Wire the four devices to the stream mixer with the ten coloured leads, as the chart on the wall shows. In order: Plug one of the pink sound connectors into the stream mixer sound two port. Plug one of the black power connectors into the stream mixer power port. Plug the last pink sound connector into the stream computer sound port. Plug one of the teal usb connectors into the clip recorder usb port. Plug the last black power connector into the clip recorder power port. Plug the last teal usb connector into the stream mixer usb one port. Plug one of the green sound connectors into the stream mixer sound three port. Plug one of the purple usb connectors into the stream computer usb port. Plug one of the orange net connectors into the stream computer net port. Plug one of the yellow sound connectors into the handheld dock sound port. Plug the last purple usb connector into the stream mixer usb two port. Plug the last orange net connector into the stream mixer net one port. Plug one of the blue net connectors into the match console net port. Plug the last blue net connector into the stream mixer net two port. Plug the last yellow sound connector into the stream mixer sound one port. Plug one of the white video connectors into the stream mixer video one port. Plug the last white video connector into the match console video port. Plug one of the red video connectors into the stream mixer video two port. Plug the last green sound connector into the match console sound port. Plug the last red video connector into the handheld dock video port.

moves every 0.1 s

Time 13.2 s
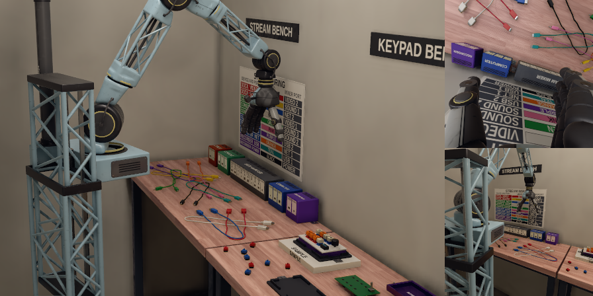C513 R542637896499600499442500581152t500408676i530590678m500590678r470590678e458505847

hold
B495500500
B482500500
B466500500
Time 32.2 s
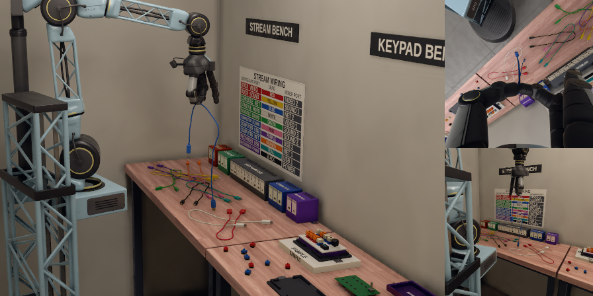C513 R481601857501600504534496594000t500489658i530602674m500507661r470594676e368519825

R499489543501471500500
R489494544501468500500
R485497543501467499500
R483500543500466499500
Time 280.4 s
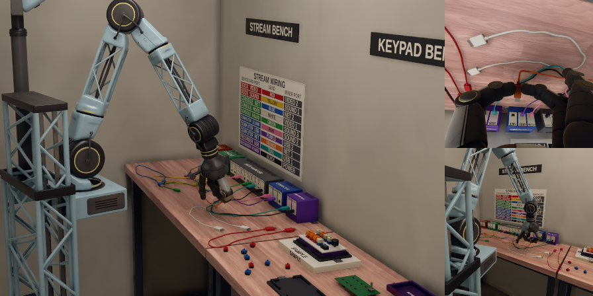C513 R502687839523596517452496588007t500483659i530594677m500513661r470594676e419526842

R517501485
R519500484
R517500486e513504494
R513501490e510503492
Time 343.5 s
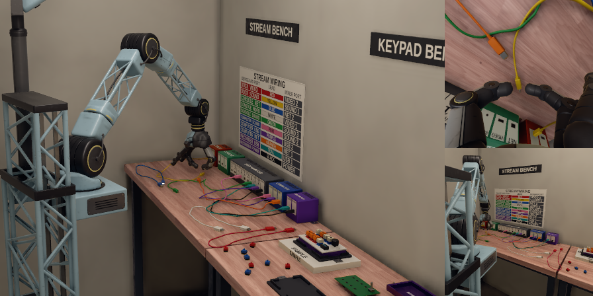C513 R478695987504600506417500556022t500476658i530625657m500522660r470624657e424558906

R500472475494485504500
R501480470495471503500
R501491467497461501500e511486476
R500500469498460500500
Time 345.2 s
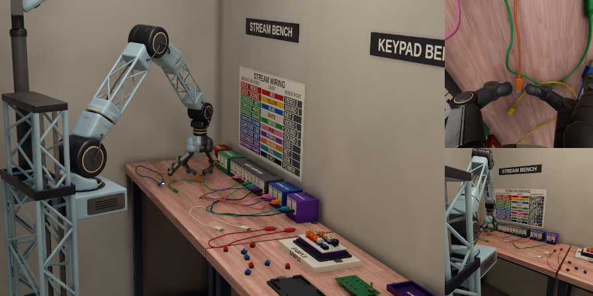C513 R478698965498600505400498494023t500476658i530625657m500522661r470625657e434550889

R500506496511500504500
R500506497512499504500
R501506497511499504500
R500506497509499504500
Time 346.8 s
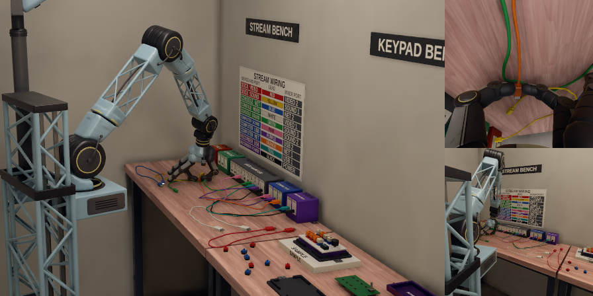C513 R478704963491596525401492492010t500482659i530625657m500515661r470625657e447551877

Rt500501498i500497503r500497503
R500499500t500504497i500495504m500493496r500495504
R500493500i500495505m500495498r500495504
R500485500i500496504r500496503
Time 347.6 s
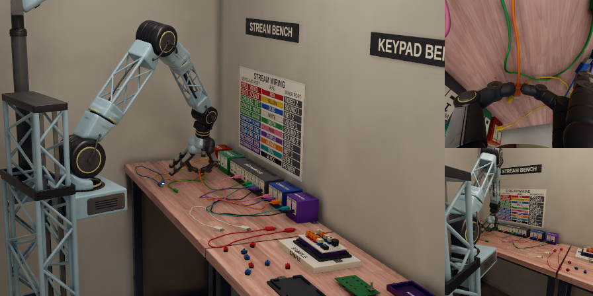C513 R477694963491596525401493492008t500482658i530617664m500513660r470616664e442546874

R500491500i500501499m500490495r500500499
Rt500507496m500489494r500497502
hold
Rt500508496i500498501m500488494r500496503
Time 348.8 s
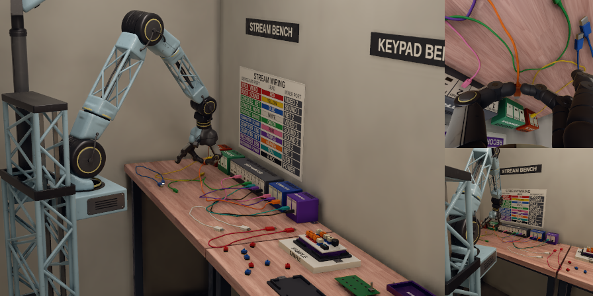C513 R485682952502596529411489544007t500482658i530607669m500513661r470608670e429536867

R535507468500542500500i500498502r500497502
R540515471499538500500i500497502m500481488e491505520
R542519476499533500500t500513492m500480487r500497502e498510526
R538521485499524499500
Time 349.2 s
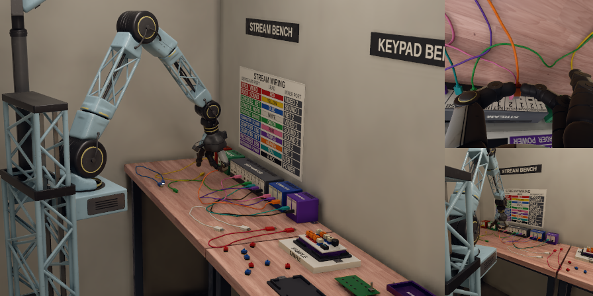C513 R500687940517596523448489584007t500482658i530604672m500513661r470605671e426537873

R533521493500516499500t500514492i500498501m500479487r500497501
R524518500t500514491i500498501m500478486
R515512504500502499500
R506506503t500515491i500497501m500477485r500498501
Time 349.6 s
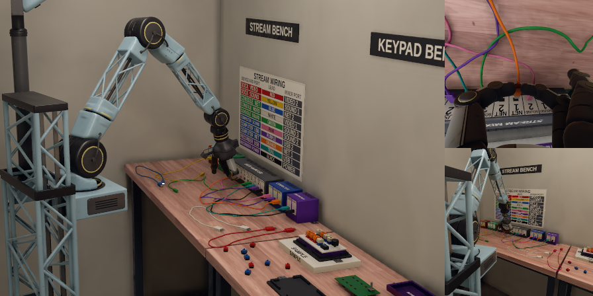C513 R511694939520596521460489591007t500482658i530602672m500513661r470602673e431543879

R502502501
Rt500516490i500497501m500476484r500497502
Ri500498501m500475483
hold
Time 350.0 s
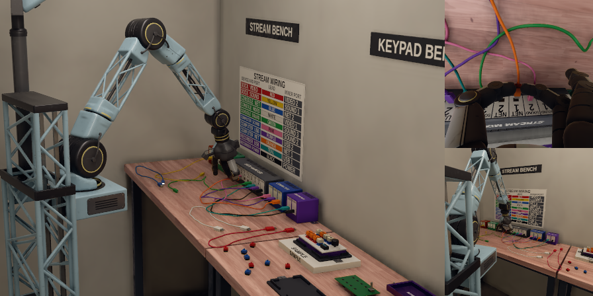C513 R511694939521596520460489591007t500483659i530599674m500513661r470599674e432543880

Rt500517489i500498502m500474482r500498501
hold
Rt500518488i500497502m500473481r500497501
hold
R501500501499500500500
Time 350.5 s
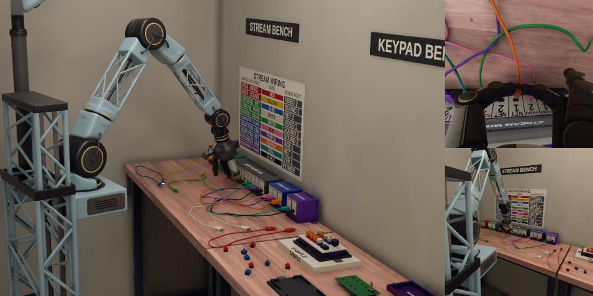C513 R511694939521596520460489591007t500483659i530596676m500513661r470596676e432543880

R503500501498500499500
R504501502497501499500
R504501501
R503501502498500499500i500499500r500499501
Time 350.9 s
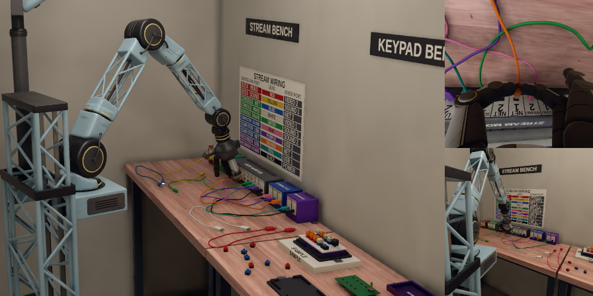C513 R513695939522596517461492592007t500483659i530596676m500513661r470596676e431544883

R504500501498500499500
R503500502498500499500
R503501502498501499500
R503502501
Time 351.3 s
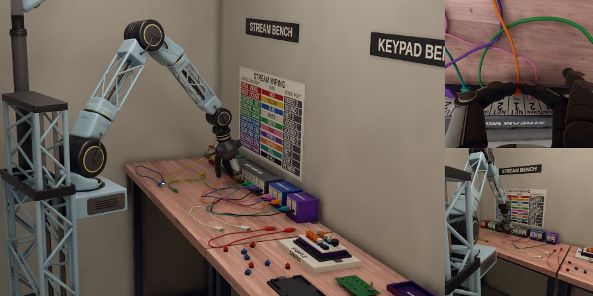C513 R514695940523596515461495592007t500483659i530595676m500513661r470595677e430546886

R503501501
R503501500
R503500500
R503500502
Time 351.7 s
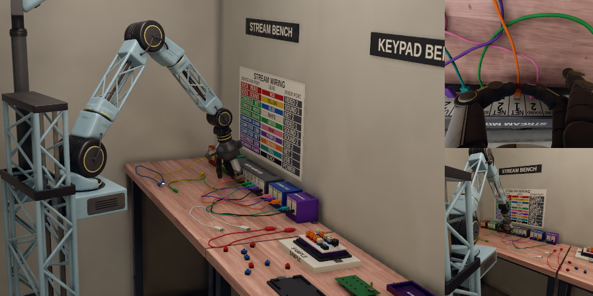C513 R515696940523596514461496592007t500483659i530595676m500513661r470595677e430546887

R504500502
R504500501
R504500501
R503500501
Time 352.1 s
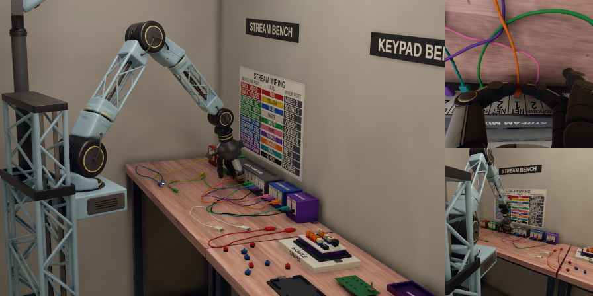C513 R517695941523596514461496592007t500483659i530595676m500513661r470595677e431547887

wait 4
R502500501t500515490i500499500m500477485r500499500
Rt500510494m500484491
Rt500504498m500494497r500501500
R500499500t500499500i500501500m500500501r500501500
Rm500501500
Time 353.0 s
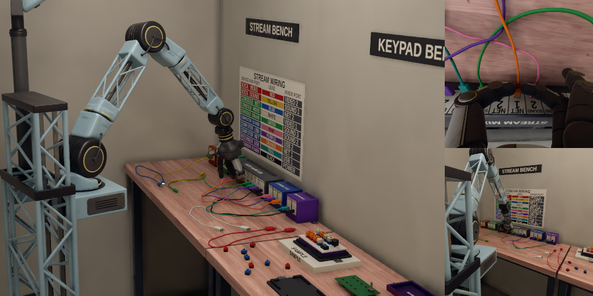C513 R517695941523596514461496592007t500482659i530594676m500513661r470595677e431547887

Rt500499500
Rt500498500m500502500
Rt500496500m500504500
R499500500499500501500t500497500
R499501500499500502500r500499500
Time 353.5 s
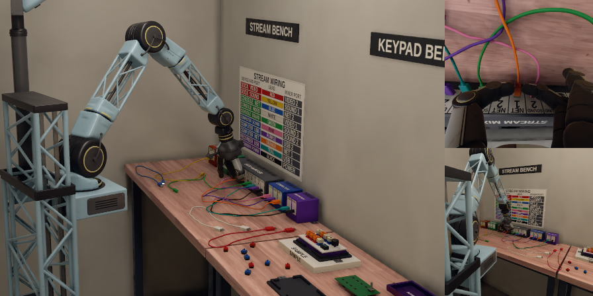C513 R517695941523596514461496592014t500479658i530595676m500516661r470595677e431547887

R498501500498500503500
R498501500498500503500t500501500i500514492r500515492
R498500501498500502500i500517491r500517491
R498501500498500502500i500520488m500500499r500517490
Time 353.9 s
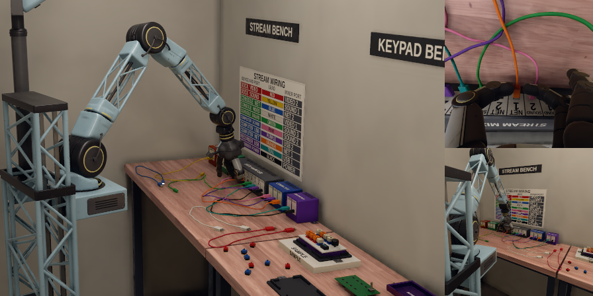C513 R516696941520597511461497592014t500479658i530605671m500517661r470606671e431548888

R498501499498500502500i500516489r500515489
R498501499498500503500i500512491r500513490
R498501500t500501500i500508493r500510492
R498500500499500502500r500506495
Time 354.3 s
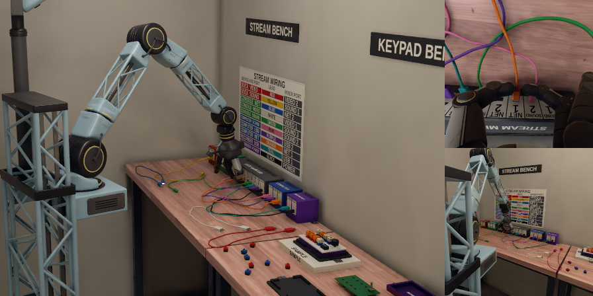C513 R515696941516598509461498592014t500480658i530623659m500517660r470621660e432549889

R499500500i500502498
Rt500504499m500497500
Rt500505499m500495500r500501499
Rt500505500
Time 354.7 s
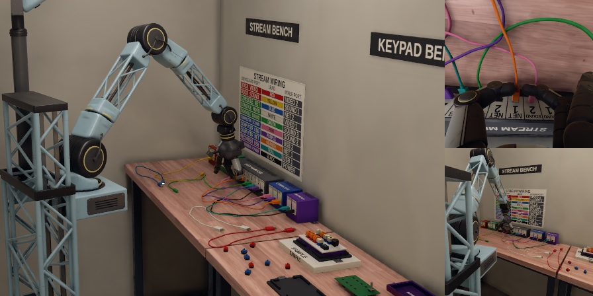C513 R515696941515598508461498592009t500483658i530622660m500515660r470624657e432549889

Rt500504500m500495500
Rt500504500m500495500
Rt500504500m500495500
Rt500504500m500495500
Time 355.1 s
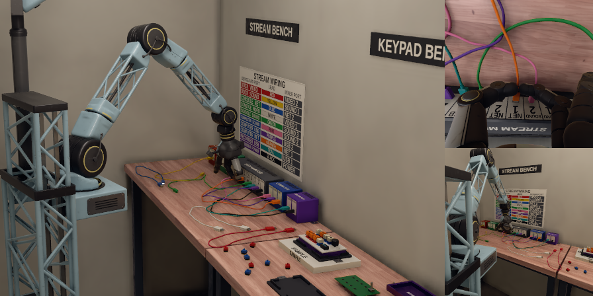C513 R515696941515598508461498592000t500487658i530622659m500509660r470624657e432549889

Rt500504500m500495500
R501500501t500505500m500494500
R503500501t500505499
R505500502t500506499
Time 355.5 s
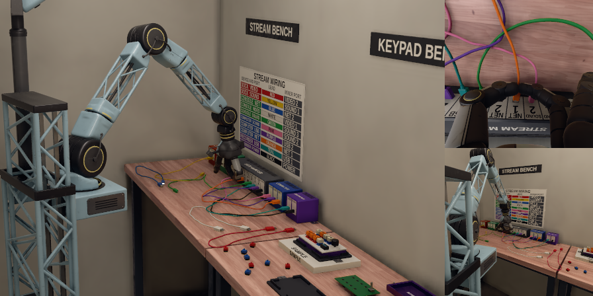C513 R515696941515598508461498592000t500489660i530622659m500507662r470625657e432549889

R507500503t500503497i500502498m500495496r500499501
R508501503t500505496i500499500m500491494r500495504
R510502503t500506495i500495504m500488493r500493506
R510502503i500493506r500492506
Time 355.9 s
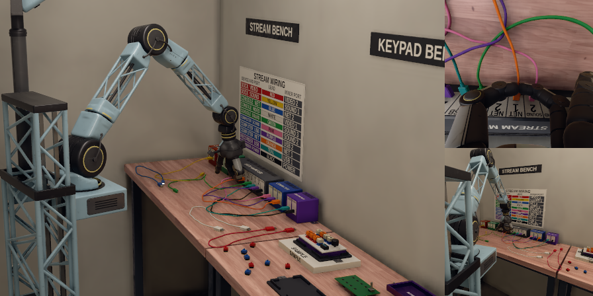C513 R516696941515598508462498592000t500489659i530618663m500507661r470621660e433550889

R511501504i500494505m500489494r500492506
R510501505i500495503r500492506
Ri500495503r500492505
Rr500492505
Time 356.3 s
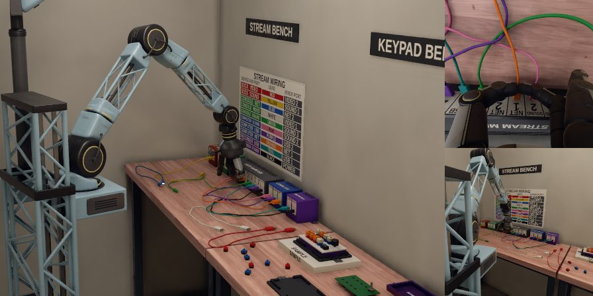C513 R516696941515599508462498592000t500488658i530607671m500507661r470611667e433550889

R510502505500499500500r500492505
Ri500504497r500492505
Ri500505497r500492505
Rr500491504
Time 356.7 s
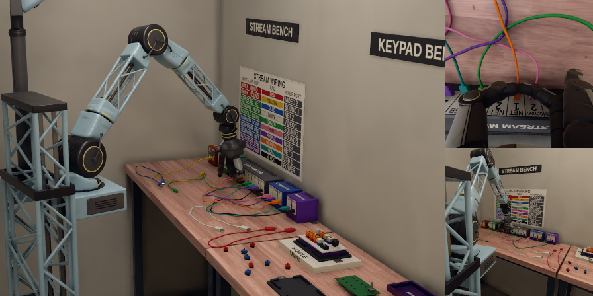C513 R516696941515599508462499592000t500488658i530603674m500507661r470601673e433550890

hold
Rr500496502
R509502504t500506497i500502498m500491495r500502499
R507502503t500501498i500505496m500498497r500513493
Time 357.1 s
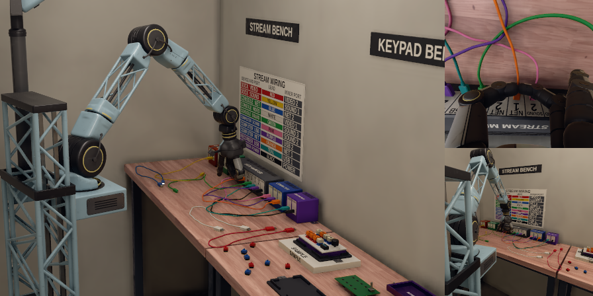C513 R516696941515599508462499592000t500488658i530608671m500507661r470596676e433550890

R505501502t500496499i500514489m500506498r500521488
R503501501t500494500m500509500r500519488
R500500500t500493501m500509501r500516489
R498500499t500493502m500505501r500511491
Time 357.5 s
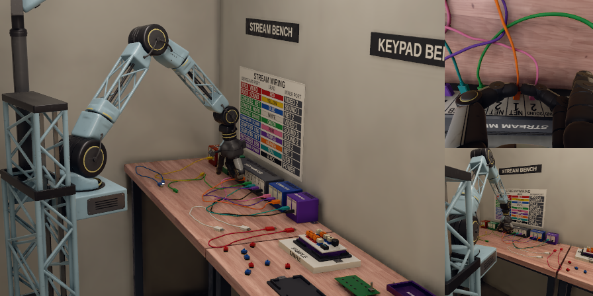C513 R517696941515598508462499592006t500485657i530616664m500514660r470618663e433550889

R497499498i500504496m500502500
R496497499t500499500
R496492499r500504496
R496485500499500501500t500501500i500505496r500503497e492494498
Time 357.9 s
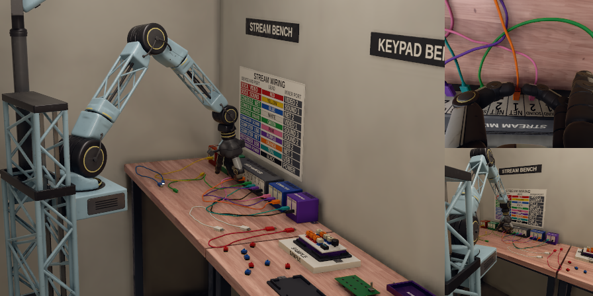C513 R515694941515599508461498592012t500481658i530615665m500516660r470621661e432548888

R495483501498500504500t500498500i500506495m500503500e493496500
R491488503496500508500t500495500m500506500
R482494506495506510500i500505496r500503497
R469497509496517510500t500496500i500505496
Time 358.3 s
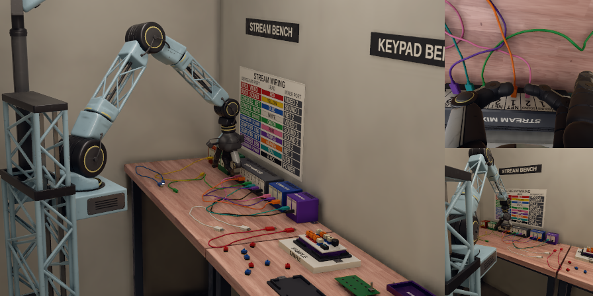C513 R511689942506600503464499593020t500478658i530619662m500521660r470619662e430548889

R457497511497528508500i500505496r500503497
R453498511498535505500i500504496r500503497
R452499512500539502500r500506495
R451500512500541501500i500503497r500507494
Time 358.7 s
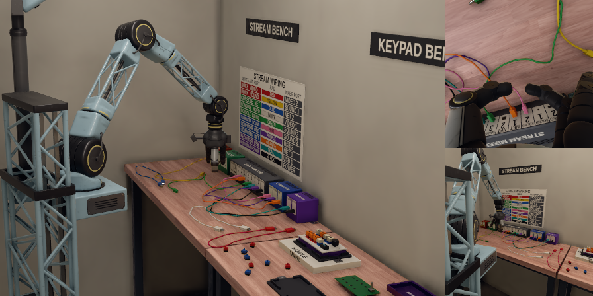C513 R492688947500600500510500599023t500476657i530621660m500522660r470618663e419546894

R451500512500541501500i500505496r500508493e459494511
R452500512500541501500r500503497e458496511
R451500512500541501500i500503497
R451500511500541501500
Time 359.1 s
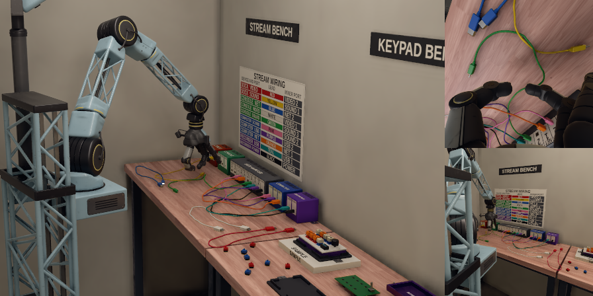C513 R472688952500600500564500577023t500476658i530625657m500522660r470624657e402544898

R452500511500541501500
R451502512500541501500
R449505512499540501500e456503509
R454511511499532501500
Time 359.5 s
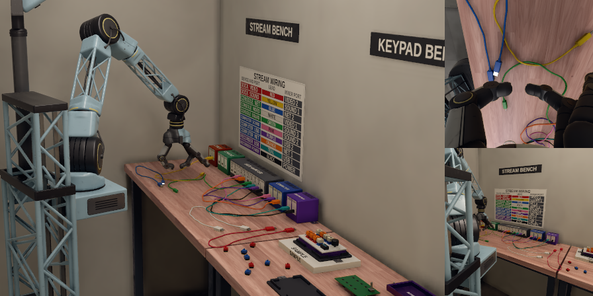C513 R452689957500600500596500528023t500476658i530625657m500522660r470625657e385543901

R463518510500521500500
R476520506500510500500
R485517503
R493510502
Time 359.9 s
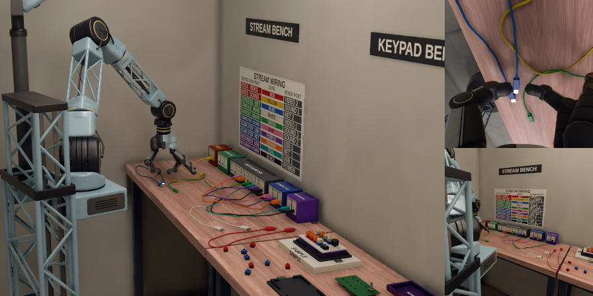C513 R440696960500600500600500508023t500476658i530625657m500522660r470625657e377547905

hold
R500500500
hold
hold
R500501500498500499500
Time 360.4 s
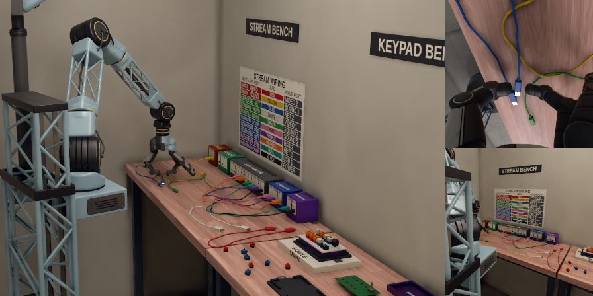C513 R440697960500600500600500509023t500476658i530625657m500522660r470625657e377547905

R499502500496501498500
R499504500493501497500
R500505500491500497500
R500506500489500496500
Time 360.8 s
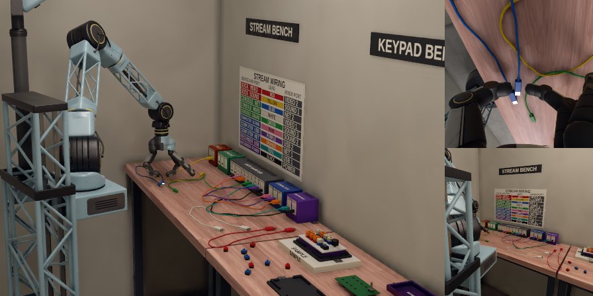C513 R440699960503600491600497508023t500476658i530625657m500522660r470625657e373551910

R499506501489500495500
R499505500490500496500
R500506500491500497500
R501509500
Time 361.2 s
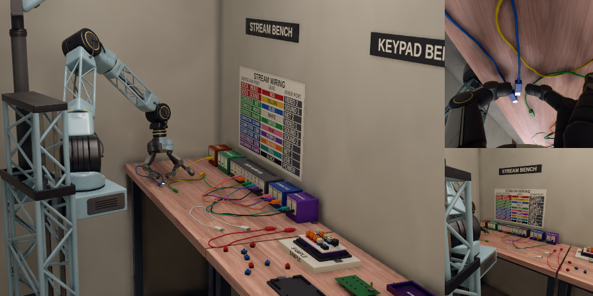C513 R440701959508597477599493509023t500476658i530625657m500522660r470625657e366559917

R500512500498500499500t500502500m500498500
R500508499t500505500m500495500
Rm500495500
Rt500504500m500495499
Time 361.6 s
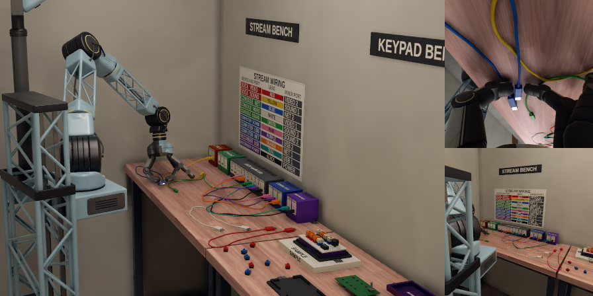C513 R440704960509596475599493509018t500478658i530625657m500519660r470625657e366562919

Rt500503500m500495499
Rt500503500m500495500
Rt500503500m500495500
Rt500503498i500497503m500494497r500497502
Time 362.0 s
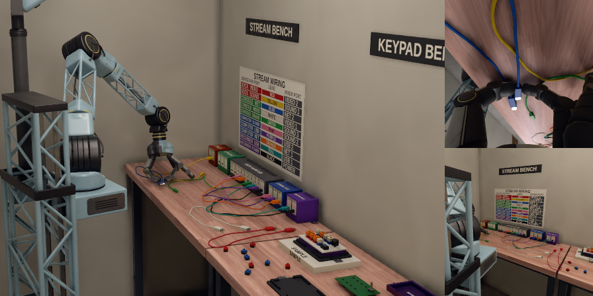C513 R440704960509596475599493509010t500481658i530625657m500514661r470625657e366562919

R500499500t500503498i500495505r500495504
R500492500i500494505r500494505e495498498
R500483500i500497502
R499473499t500503499m500495498r500497503
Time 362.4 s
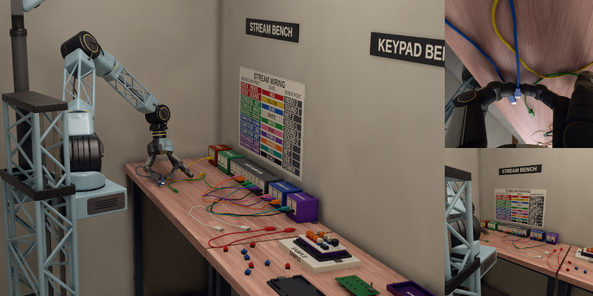C513 R440701960509596476599493509008t500482658i530617664m500513659r470619662e365561918

R500466500500499500500i500503497m500494498r500497502
R504458506499494500500t500504498i500503497m500494497r500496503
R508456514499486500500t500505498i500502498m500493497r500495504
R516467528500473500500t500506497i500502498m500492496r500495504
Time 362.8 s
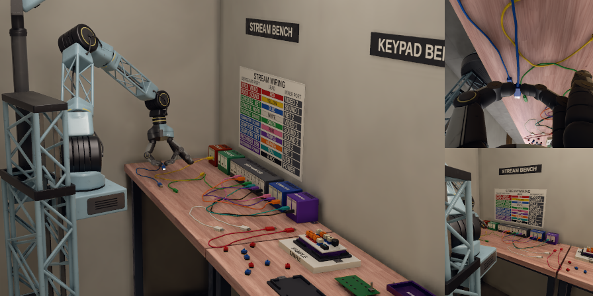C513 R441685962512596476598493518008t500482658i530613667m500513660r470615665e365553911

R522481539500462500500m500491496r500495503
R523491542500460499500t500507497m500490495r500498501e515503506
R520494537500465499500t500508496i500505496m500489494r500498501e514504505
R514496526500474499500m500488494
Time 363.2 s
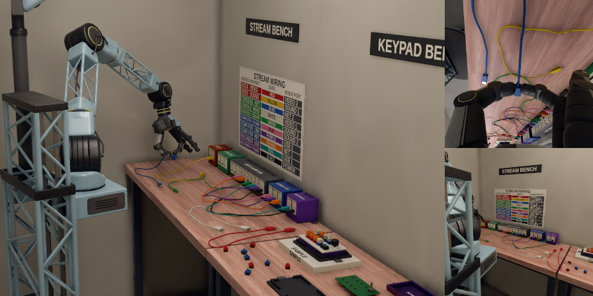C513 R450679978522596485576493564007t500482658i530611668m500513660r470610668e371553912

R511498517501482500500t500509495m500487493
R505499509501491500500m500486492
hold
Rt500510494i500504497m500485491r500498501
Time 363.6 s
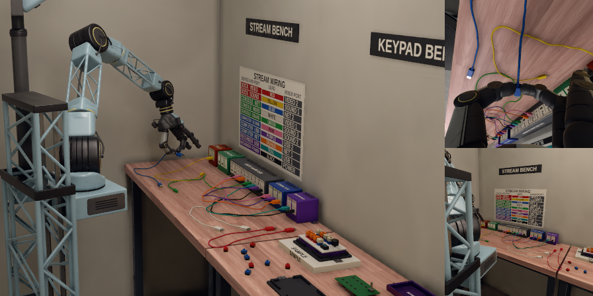C513 R453678983524596489564493576007t500482658i530611668m500513660r470610668e374553912

R499500500i500502498m500484491r500495503
Rt500509495i500500499m500486492r500492505
R500500500i500499501r500492505
R503500502498500500500r500492504
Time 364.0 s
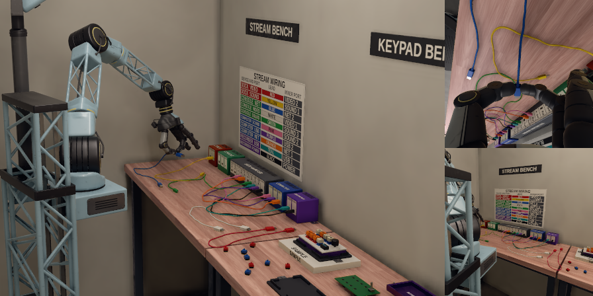C513 R453678983524596489565493576007t500482659i530607671m500512660r470603673e374553912

R507500506496500500500i500502499
R514502514494495500500i500501499r500495502
R520505519493488500500
R526508524495476499500t500510494m500485491
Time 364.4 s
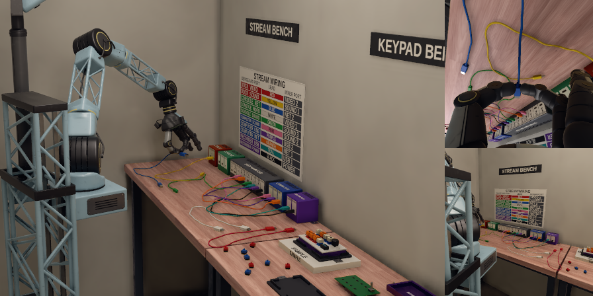C513 R458679988525595483559499581007t500482659i530608670m500512660r470596675e378559918

R527512526498464499500t500512493i500497502m500482489
R527513527500458499500t500513492i500496503m500480487r500499501
R528513526501457499500t500515491i500496502m500478485e529499498
R529513527501458499500i500500499m500477485
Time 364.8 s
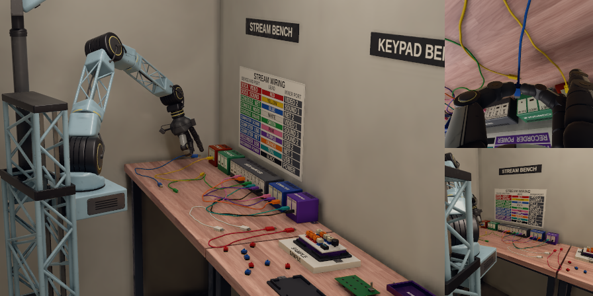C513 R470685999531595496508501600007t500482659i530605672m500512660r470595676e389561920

R530514526501460499500t500516490i500503498m500476484r500501499
R530516522502470500500t500517490i500508495m500475484r500502499
R527517516502482500500t500517489m500475483
R520514510502491500500m500474482
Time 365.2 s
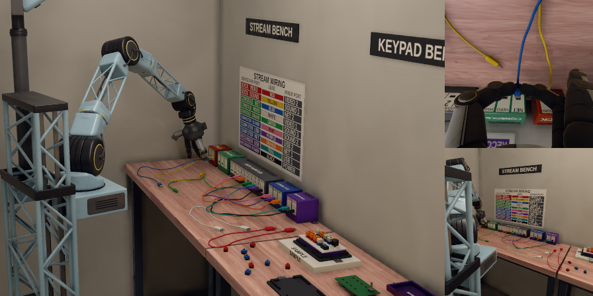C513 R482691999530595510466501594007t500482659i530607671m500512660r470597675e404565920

R513511506t500518488i500502498
R507505502t500517489i500501499m500475483r500498501
Rt500514491i500499500m500480487r500496502
Rt500510493i500501499m500485491r500495502
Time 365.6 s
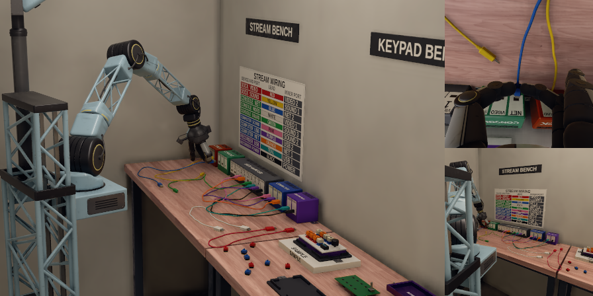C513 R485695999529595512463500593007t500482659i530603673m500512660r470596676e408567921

R500499500t500510494i500503498m500486492
Rr500499500
Ri500506496
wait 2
R502500500499500500500
